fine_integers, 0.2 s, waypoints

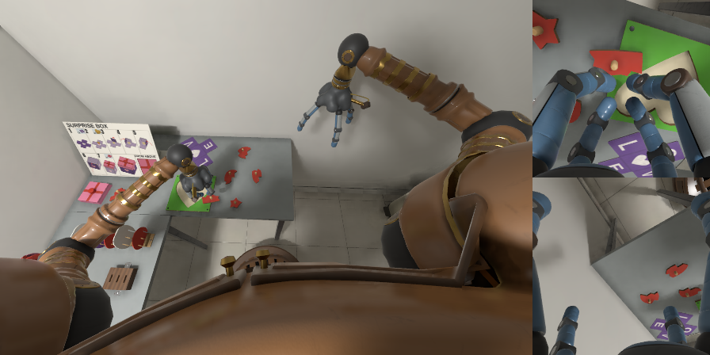R 611 -371 1129, 0 0 -100, 0 100 0, 195, tips 0 -110 179, 109 0 179, 0 109 179, -109 0 179. L 514 210 902, 0 0 -100, -73 68 1, 25, tips 0 22 179, 22 0 179, 0 -22 179, -22 0 179. Base. Camera 101 -14 1686, 47 -9 -88, -19 -98 0
61074,-37127,112930,0,-31391,-24,19540,0,-10964,17891,10939,2,17898,1,10943,17897,-10941,2,17898,51388,20959,90211,12591,-28773,-84,2477,0,2234,17926,2214,-45,17867,-2,-2203,17852,-2210,-31,17896,0,0,0

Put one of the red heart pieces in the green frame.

61090,-37133,112913,0,-31401,-16,19540,0,-10955,17894,10935,2,17900,1,10935,17900,-10935,2,17900,50506,20070,87461,12608,-28776,-81,2524,0,2321,18011,2229,-45,17866,-2,-2217,17850,-2223,-33,17893,7,9,-1
